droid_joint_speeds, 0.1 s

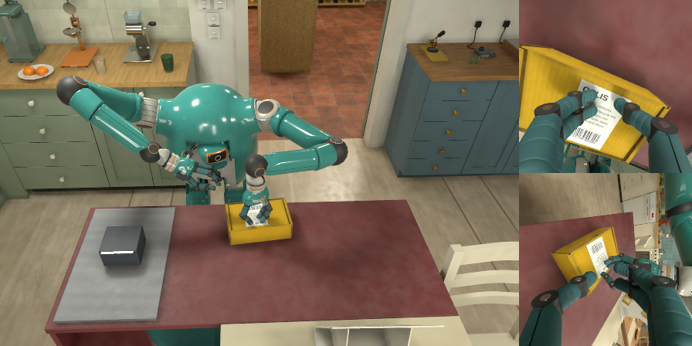R joints 154 65 -131 133 -136 -10 -111, 365 34 185, 7 83 -55, 14 54 83, 22, tips 0 -21 145, 12 19 146, -12 19 146. L joints 93 65 -57 114 -84 98 8, 442 171 89, 0 0 -100, 46 -89 0, 21, tips 0 20 146, 12 -19 147, -12 -18 146. Torso joints 436. Base. Camera 1412 144 1113, -76 3 -64, 4 100 0

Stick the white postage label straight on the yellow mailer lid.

[0.01, 0.01, -0.02, 0.00, -0.01, -0.02, -0.01, 0.82, 0.000, 0.000, 0.000, 0.000, 0.000, 0.000, 0.000, 0.000, 0.000, -0.03, 0.04, 0.04, 0.08, 0.00, 0.00, -0.53, 0.81, 0.000, 0.000, 0.000, 0.000, 0.000, 0.000, 0.000, 0.000, 0.000, 0.000, 0.000, 0.000, 0.00]
